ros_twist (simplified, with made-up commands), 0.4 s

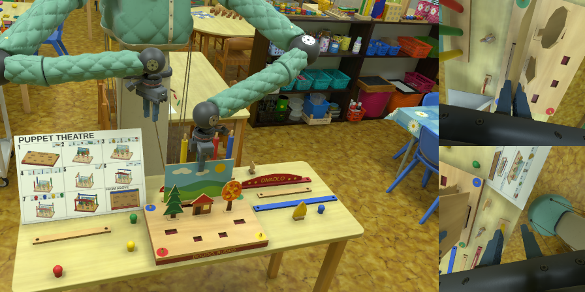R 543 -110 318, 0 0 -100, -84 -54 0, 32. L 730 27 202, 0 -1 -100, 100 -4 0, 5. Camera 1790 -391 1006, -77 35 -53, 35 93 11

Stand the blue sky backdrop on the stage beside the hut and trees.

right_twist: {linear: {x: 0.000, y: 0.000, z: 0.000}, angular: {x: 0.00, y: 0.00, z: 0.00}}
right_gripper: {position: 0.032}
left_twist: {linear: {x: 0.002, y: 0.003, z: -0.001}, angular: {x: 0.00, y: 0.00, z: 0.00}}
left_gripper: {position: 0.000}
